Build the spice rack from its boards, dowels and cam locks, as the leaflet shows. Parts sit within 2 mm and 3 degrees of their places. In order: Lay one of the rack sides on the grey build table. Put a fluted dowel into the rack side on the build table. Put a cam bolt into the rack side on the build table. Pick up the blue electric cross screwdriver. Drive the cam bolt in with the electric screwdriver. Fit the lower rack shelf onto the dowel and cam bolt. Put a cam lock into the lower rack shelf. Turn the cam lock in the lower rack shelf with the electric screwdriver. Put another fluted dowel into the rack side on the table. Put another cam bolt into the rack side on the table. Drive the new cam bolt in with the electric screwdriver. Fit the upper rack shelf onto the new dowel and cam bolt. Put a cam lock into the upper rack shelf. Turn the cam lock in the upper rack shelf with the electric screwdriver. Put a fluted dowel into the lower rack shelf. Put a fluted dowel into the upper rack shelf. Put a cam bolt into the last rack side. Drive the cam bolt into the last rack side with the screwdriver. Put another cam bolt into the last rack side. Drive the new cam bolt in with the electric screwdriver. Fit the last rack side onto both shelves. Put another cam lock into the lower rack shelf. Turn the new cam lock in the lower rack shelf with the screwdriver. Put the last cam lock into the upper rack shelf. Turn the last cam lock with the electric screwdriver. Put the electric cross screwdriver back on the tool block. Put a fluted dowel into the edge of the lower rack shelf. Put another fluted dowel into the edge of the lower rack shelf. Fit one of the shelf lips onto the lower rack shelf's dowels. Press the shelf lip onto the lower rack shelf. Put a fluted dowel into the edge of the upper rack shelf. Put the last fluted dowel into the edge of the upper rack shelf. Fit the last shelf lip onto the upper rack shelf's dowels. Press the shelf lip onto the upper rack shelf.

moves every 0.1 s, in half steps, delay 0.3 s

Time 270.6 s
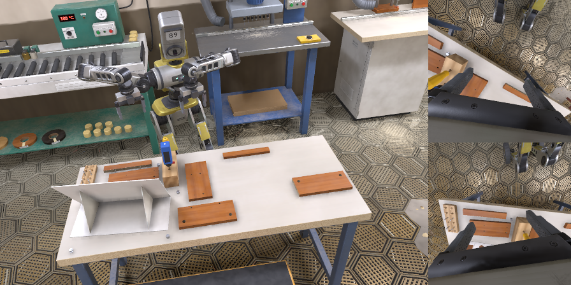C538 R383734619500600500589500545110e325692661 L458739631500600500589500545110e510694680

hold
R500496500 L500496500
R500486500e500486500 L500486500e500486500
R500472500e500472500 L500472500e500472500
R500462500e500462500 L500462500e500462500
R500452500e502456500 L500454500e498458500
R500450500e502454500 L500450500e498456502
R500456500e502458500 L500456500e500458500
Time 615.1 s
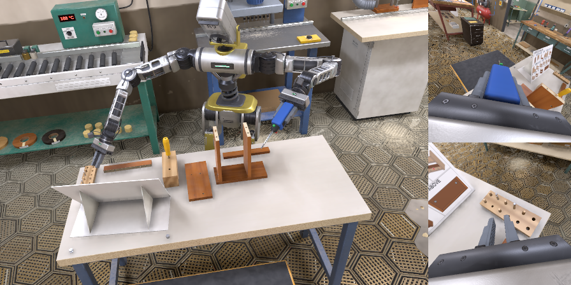C538 R332779577456571445422500562020e377707668 L551697535440541432425500566042e626691629

R465520460
R476528473
R491534488
R497530499
R498522501
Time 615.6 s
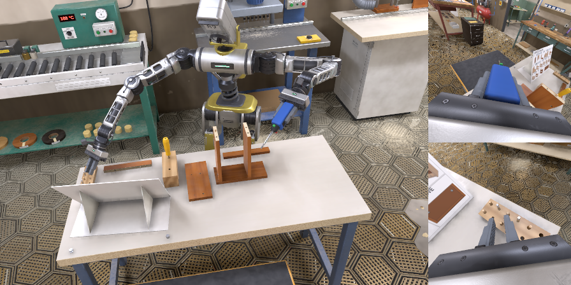C538 R325783568456571444422500562020e382712655 L551697535440541431425500566042e626691629

R500512500
hold
hold
hold
R498500501500500500480
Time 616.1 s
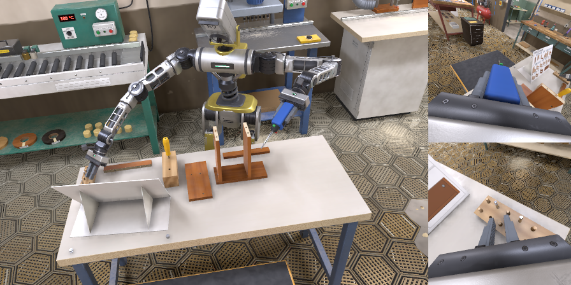C538 R324789567456571444422500562020e387718649 L551697535440541431425500566042e626691629

hold
hold
hold
R500486500
R500462500
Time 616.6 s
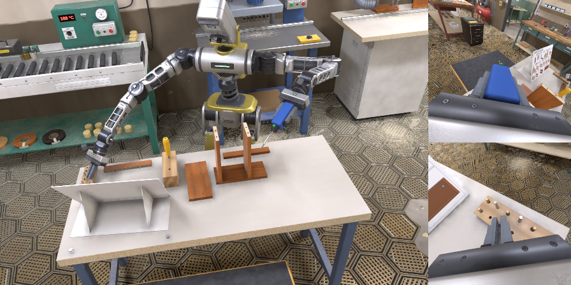C538 R324789567456571444422500562006e388718649 L551697535440541432425500566042e626691629

R514438499502496499500
R542424497503488497500
R572422493506478493500
R598428492507472491500
R613436492508468493500
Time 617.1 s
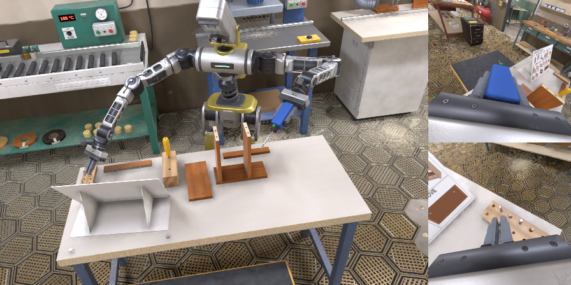C538 R326781567457571444421500561006e383711654 L551697535440541432425500566042e626691629

R618438494506468493500
R619440496504468494500e490470530
R618442499505470496500e494474522
R618444501506470498500e495476510
R621444502503470497500
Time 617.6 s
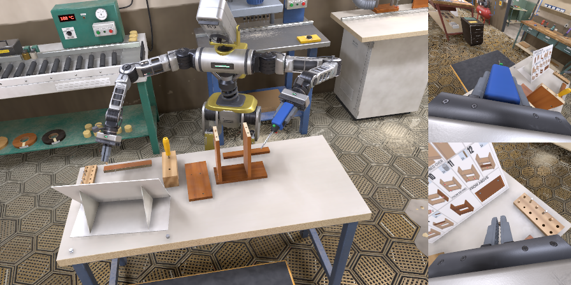C538 R355760565478576440407502537006e376700667 L551697535440541432425500566042e626691629

R622444504501472497500
R620444505502472499500
R621444506502470499500
R621446506500472500500
R621448506499472498500
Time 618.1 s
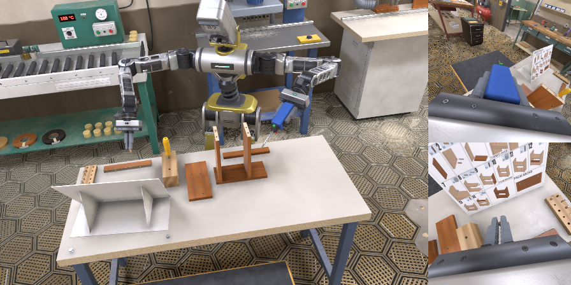C538 R388744566495578438401503511006e375694670 L551697535440541431425500566042e626691629

R621448508499472498500e507480469
R622450510498472501500e510476464
R622452510496470500500e517476455
R623456512497470499500
R624458514497472499500
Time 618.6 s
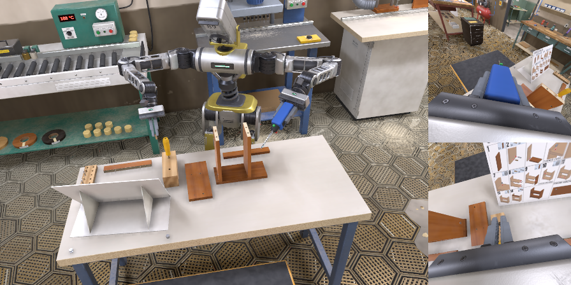C538 R421729568512578438401503484006e376690664 L551696535440541432425500566042e626691629

R624464514496470500500
R625468513496470500500
R628476514495470498500e543480434
R629482516495468498500e544480438
R628492519495468498500e555490433
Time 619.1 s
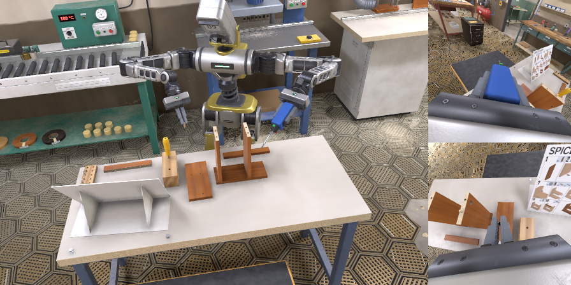C538 R452719571527576441408501460006e382684650 L551697535440541431425500566042e626691629

R628502519496470495500e562500433
R623512518496472495500e564502438
R612520518495474498500
R596522516495478498500
R573522512499482496500
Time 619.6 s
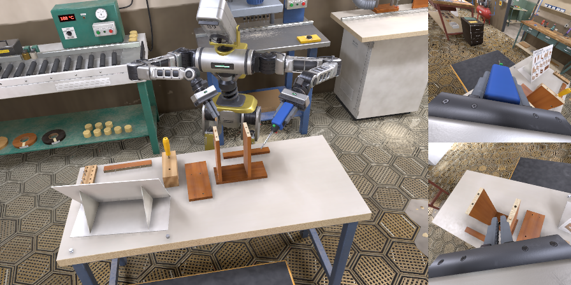C538 R492716576547573450426501433006e397680631 L551697535440541431425500566042e626691629

R544516508499488498500
R517506504
R503502501
hold
hold
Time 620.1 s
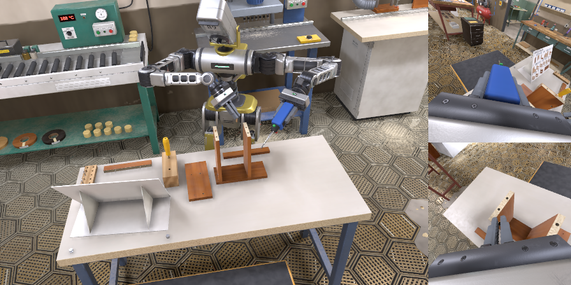C538 R512721579555571456438500421006e411683620 L551697535440541431425500566042e626691629

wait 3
R515502488
R533504474
R540504469
R536504471
R524506480
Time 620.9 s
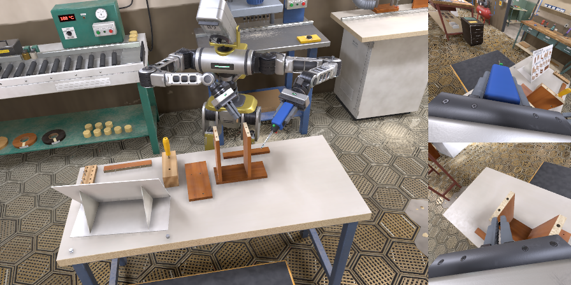C538 R513721578556571456438500421006e413684619 L551697535440541431425500566042e626691629

R513508490
R505508496
R502508499
R499506498
hold
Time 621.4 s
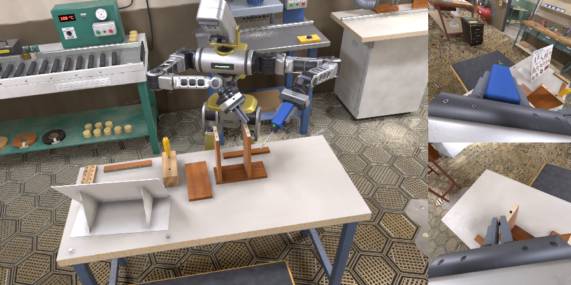C538 R521723572555571456438500421006e421685615 L551697535440541431425500566042e626691629

R500500500
R503500501
R503502501
R499502503
hold
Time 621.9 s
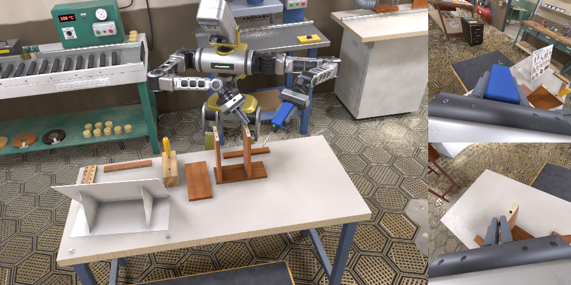C538 R522724571556571456438500421006e421686614 L551697535440541432425500566042e626691629

R496502501
R498502501
R499504498
R500506500
R498508501
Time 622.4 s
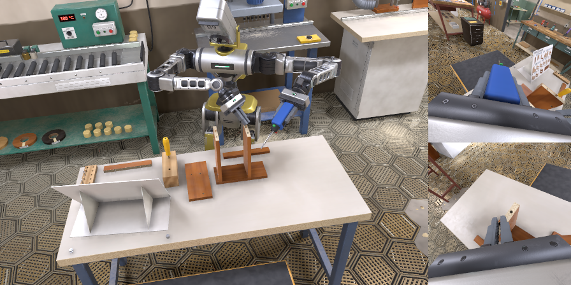C538 R522724572556571456438500421006e421686615 L551697535440541432425500566042e626691629

R498510501
hold
hold
R500514500e502498499
R498516501
R498522501
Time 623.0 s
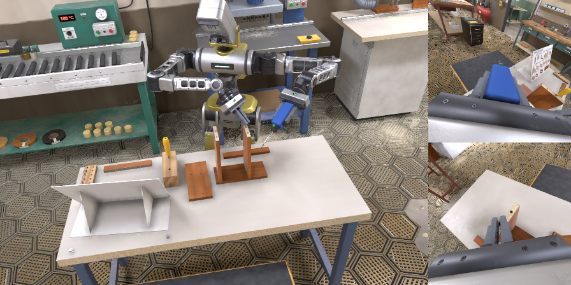C538 R522725572556570456438500421006e421686614 L551697535440541431425500566042e626691629

R498526501
R498526501
R498526501
R498526501
R498524501
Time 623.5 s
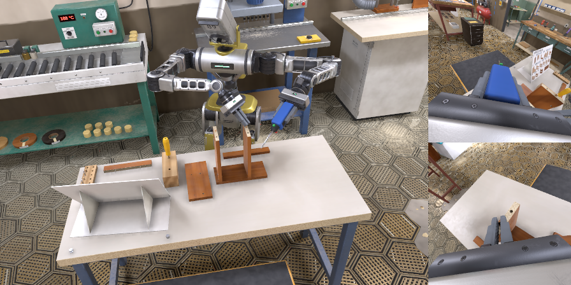C538 R522726572556569455438500421006e421687615 L551697535440541431425500566042e626691629

R498514501
R498506501
R498504501
hold
R498502501
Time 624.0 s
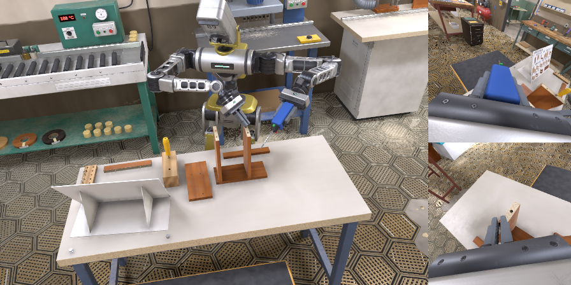C538 R522726572557569455438500421006e421687614 L551697535440541431425500566042e626691629

R498502501
R498504501501500502514
hold
hold
hold
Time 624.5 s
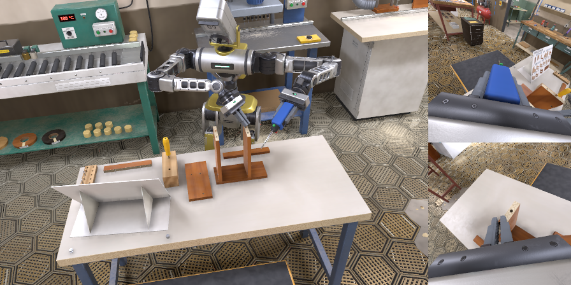C538 R522726572556570456438500421006e421687614 L551697535440541431425500566042e626691629

R500496500
R500482500
R498470501
R499478503
hold
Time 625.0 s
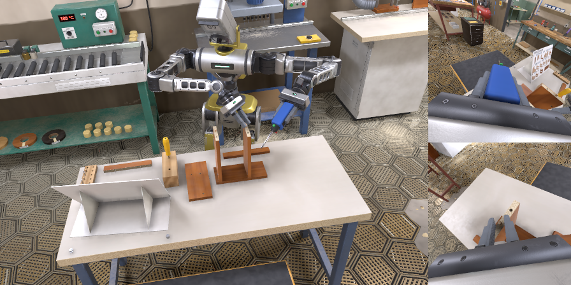C538 R522727572555571456438500421020e421687614 L551697535440541432425500566042e626691629

hold
hold
R500500500500500500480
hold
hold
hold
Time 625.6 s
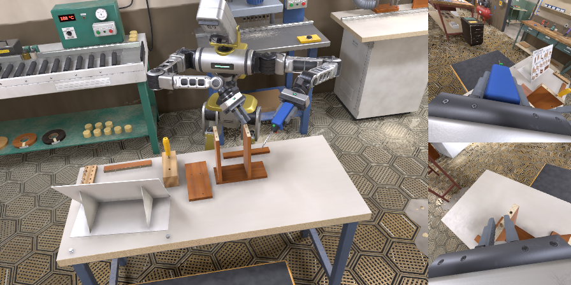C538 R521722572555571456438500421020e421684615 L551697535440541432425500566042e626691629

R500506500
R500514500
R500520500
R498526501
R498534501
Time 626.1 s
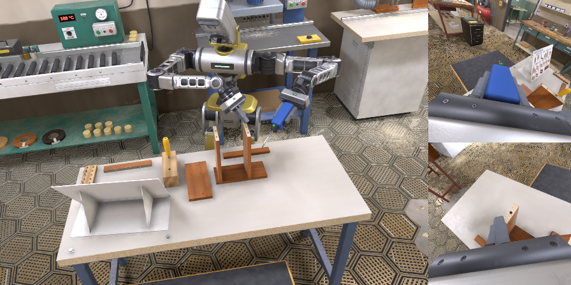C538 R521723572555571456438500421000e421685615 L551697535440541432425500566042e626691629

R498544501
R498546501
hold
hold
hold
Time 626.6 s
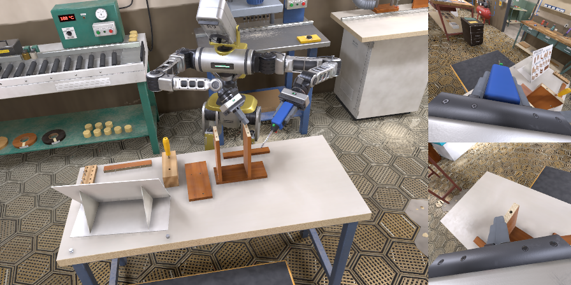C538 R522724572557569455438499421000e420687615 L551696536440541431425500566042e626691629

R500548500
R500554500
R500552500
hold
R498550501
